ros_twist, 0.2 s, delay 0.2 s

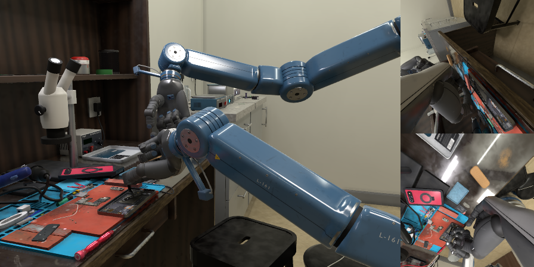R 855 24 143, -6 93 -36, -12 -37 -92, 2, tips 24 50 154, 25 85 157, 9 61 105, -14 57 94, -30 55 85. L 847 177 49, 90 15 -41, -6 97 21, 0, tips 25 -57 154, 27 -75 157, 10 -64 89, -15 -61 79, -32 -59 73. Camera 441 861 307, 30 -94 -18, -95 -31 0

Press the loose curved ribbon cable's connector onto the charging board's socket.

right_twist: {linear: {x: 0.000, y: 0.000, z: 0.000}, angular: {x: 0.00, y: 0.00, z: 0.00}}
right_gripper: {position: 0.003}
right_thumb: {thumb_x: 0.000, thumb_y: 0.000, thumb_z: 0.000}
right_index: {index_x: 0.000, index_y: 0.000, index_z: 0.000}
right_middle: {middle_x: 0.000, middle_y: 0.000, middle_z: 0.000}
right_ring: {ring_x: 0.000, ring_y: 0.000, ring_z: 0.000}
right_little: {little_x: 0.000, little_y: 0.000, little_z: 0.000}
left_twist: {linear: {x: 0.000, y: 0.000, z: 0.000}, angular: {x: 0.00, y: 0.00, z: 0.00}}
left_gripper: {position: 0.003}
left_thumb: {thumb_x: 0.000, thumb_y: 0.031, thumb_z: 0.000}
left_index: {index_x: -0.003, index_y: -0.034, index_z: -0.003}
left_middle: {middle_x: -0.002, middle_y: 0.008, middle_z: 0.030}
left_ring: {ring_x: 0.001, ring_y: 0.012, ring_z: 0.027}
left_little: {little_x: 0.002, little_y: 0.008, little_z: 0.025}
